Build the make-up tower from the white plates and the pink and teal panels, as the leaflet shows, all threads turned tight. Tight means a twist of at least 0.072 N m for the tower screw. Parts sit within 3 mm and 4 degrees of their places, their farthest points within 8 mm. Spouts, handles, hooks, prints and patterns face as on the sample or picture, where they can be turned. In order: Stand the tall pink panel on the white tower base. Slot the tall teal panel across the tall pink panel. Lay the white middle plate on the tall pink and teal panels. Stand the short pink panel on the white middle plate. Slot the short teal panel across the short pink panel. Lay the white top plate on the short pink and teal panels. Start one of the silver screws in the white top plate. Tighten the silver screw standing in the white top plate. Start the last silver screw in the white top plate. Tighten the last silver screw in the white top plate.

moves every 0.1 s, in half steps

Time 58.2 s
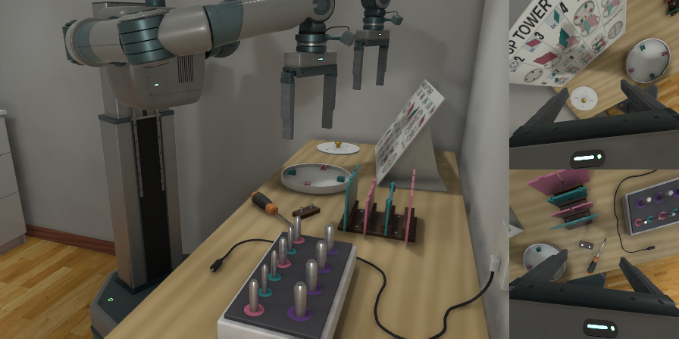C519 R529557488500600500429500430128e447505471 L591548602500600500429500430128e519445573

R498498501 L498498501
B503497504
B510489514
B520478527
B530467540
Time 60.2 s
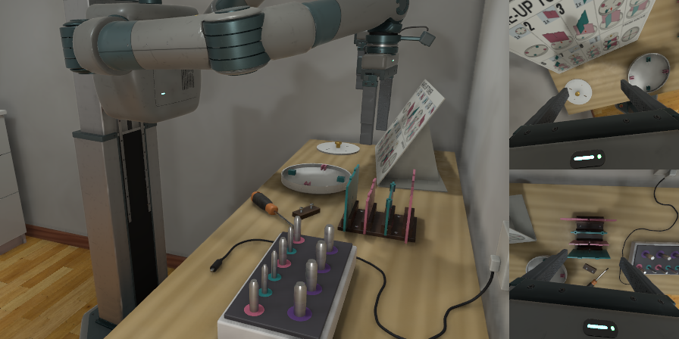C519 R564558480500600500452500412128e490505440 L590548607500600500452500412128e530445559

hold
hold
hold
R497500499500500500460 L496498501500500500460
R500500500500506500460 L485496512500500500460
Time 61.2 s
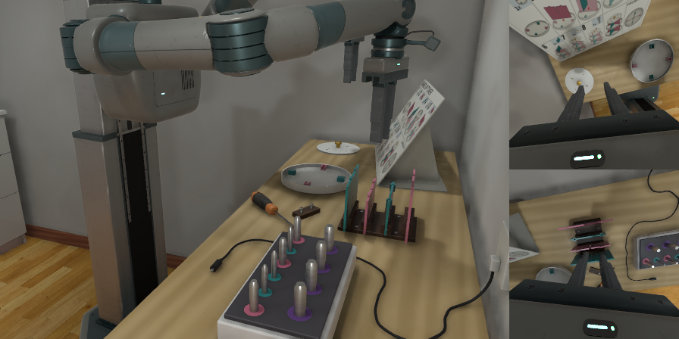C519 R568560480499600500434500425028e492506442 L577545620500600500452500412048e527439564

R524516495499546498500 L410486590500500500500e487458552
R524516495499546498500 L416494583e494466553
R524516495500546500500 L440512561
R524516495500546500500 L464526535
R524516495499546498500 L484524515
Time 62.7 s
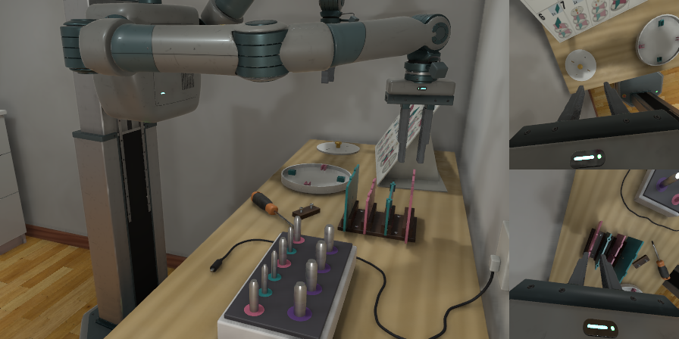C519 R585572477500600500402500519028e501510458 L564548634500600500452500412048e526432576

R520526497499542498500
R515534494500532500500
R507538497499518498500
R501530497499508498500
hold
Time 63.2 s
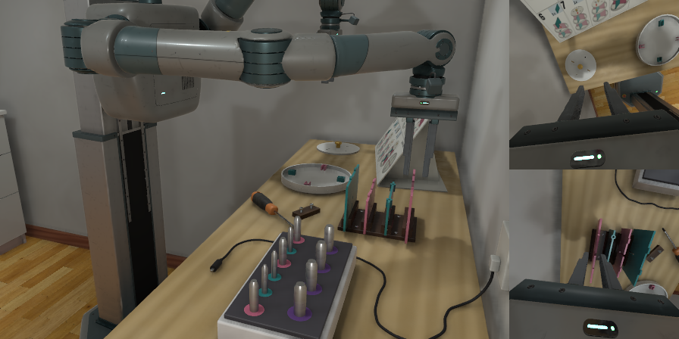C519 R588579477500600500407500536028e503514462 L564548634500600500452500412048e526432576

hold
hold
hold
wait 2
R493496498 L495496498
hold
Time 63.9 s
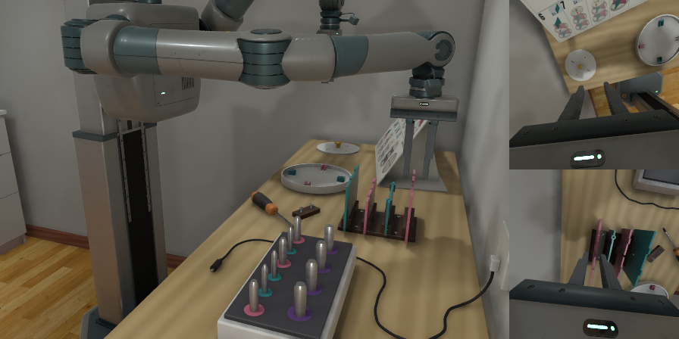C519 R588579477500600500407500536028e503514462 L564548634500600500452500412048e526432575

hold
L496496500
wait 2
R494506502
R494516502
R494530500
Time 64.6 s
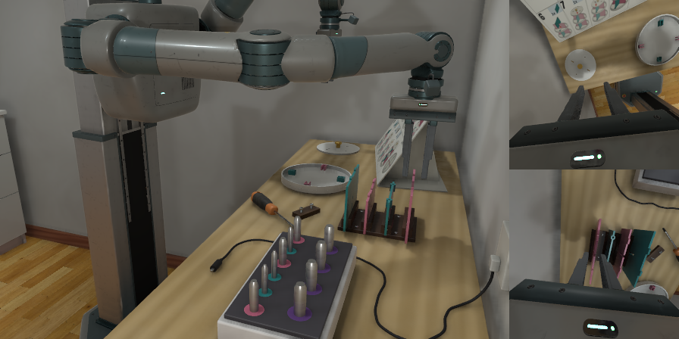C519 R587580477500600500407500536028e503515461 L563548634500600500452500412048e526432575

R496536500
R496538500
R496534500
R496526501
R496518501
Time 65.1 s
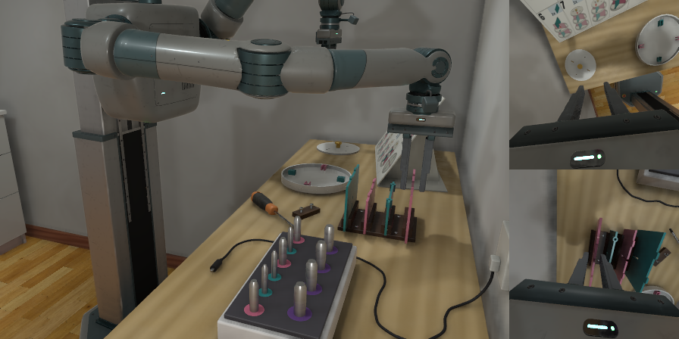C519 R587588477500600500407500536028e503519461 L563548634500600500452500412048e526432575

R496510500
hold
hold
hold
R496498501500500500472
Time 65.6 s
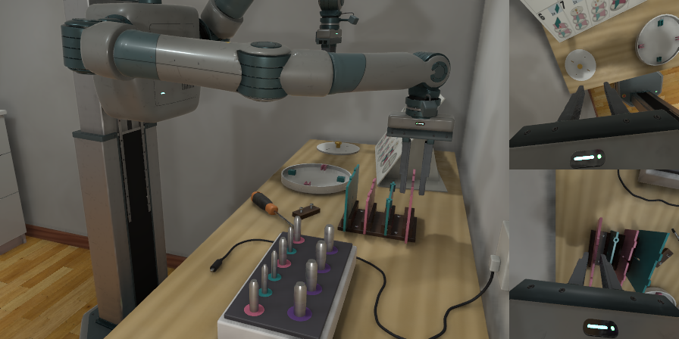C519 R587589477500600500407500536028e503520461 L563548634500600500452500412048e526432575

hold
hold
R497498499
hold
hold
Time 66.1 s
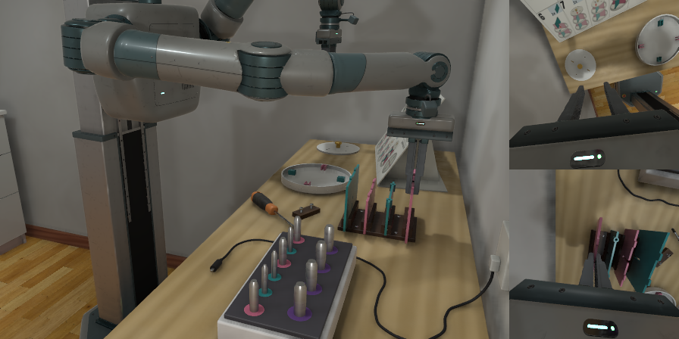C519 R587589477500600500407500536004e503520462 L563548634500600500452500412048e526432575

hold
R496482500
R496460500
R496428500
R496404500
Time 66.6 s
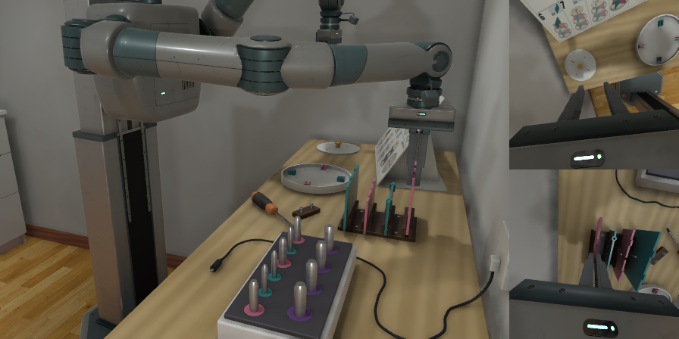C519 R587582477500600500407500537004e503517461 L563548634500600500452500412048e526432575

R496388501
R495384504
R491386510
R486388518
R477396534
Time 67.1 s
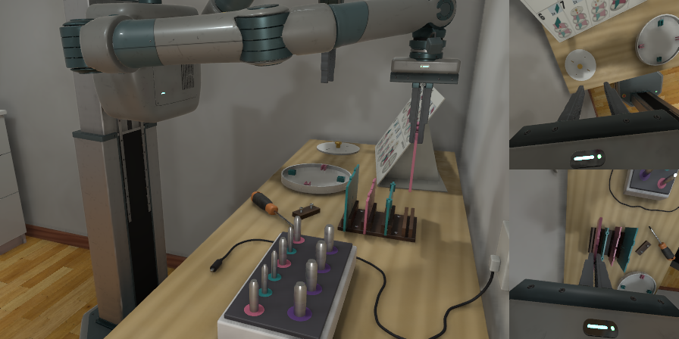C519 R586558479500600500407500536004e503503462 L563548634500600500452500412048e526432575

R466408551
R454430575501502502500
R444454596
R437484611503504501500e495492493
R434506615e495500493
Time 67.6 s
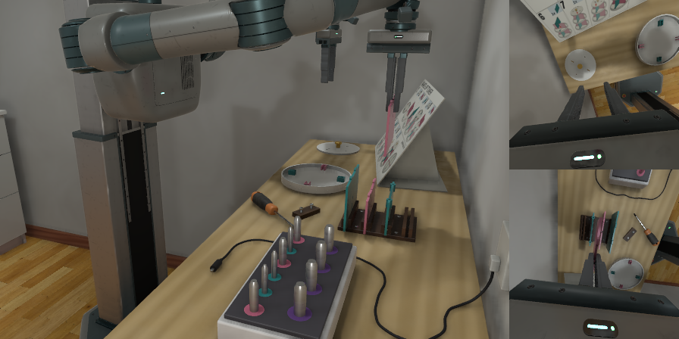C519 R577547495500600499407500537004e501496460 L563548634500600500452500412048e526432575

R434524615
R434534615503502501500
R434540615
R436540614500504500500
R436538614
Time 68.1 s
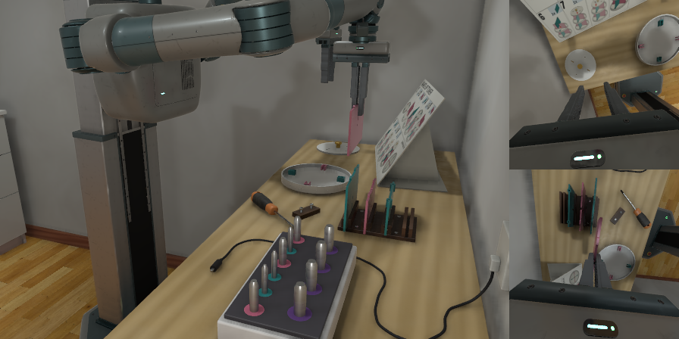C519 R562554522500600500408501540004e502499461 L563548634500600500452500412048e526432575

R436538614
R436538614503502501500
R437542611503502501500
R441554604
R447570593
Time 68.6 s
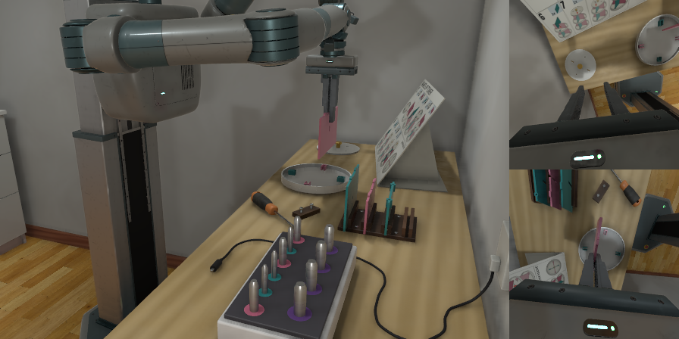C519 R549565546500600500409500541004e507505471 L563548634500600500452500412048e526432575

R458584571500502500500
R470592550
R482582526
R490564512
R495536504
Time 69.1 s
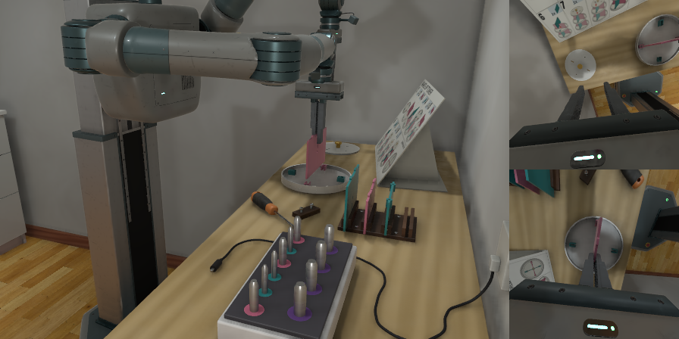C519 R544582554500600500409500542004e509515477 L563548634500600500452500412048e526432575

hold
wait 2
R498498501
hold
R498502501
R498504501
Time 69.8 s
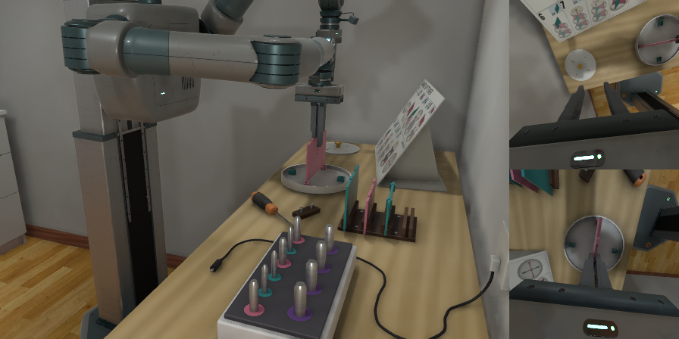C519 R544584555500600500409500542004e509517478 L563548634500600500452500412048e526432575

R498506501
R498506501
R497504499
R497502499
hold
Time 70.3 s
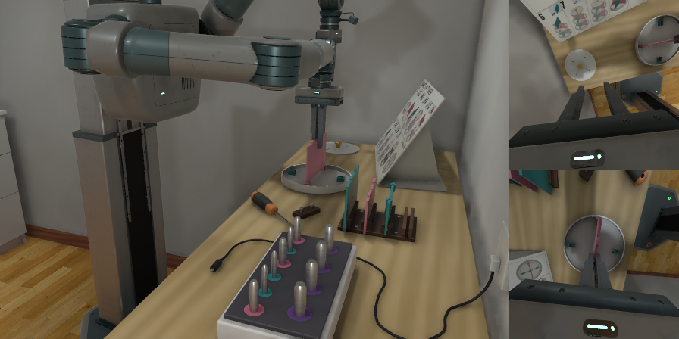C519 R545585555500600500409500542004e508517478 L563548634500600500452500412048e526432575

hold
hold
R496502500
R496506500
R497512499
R497514499
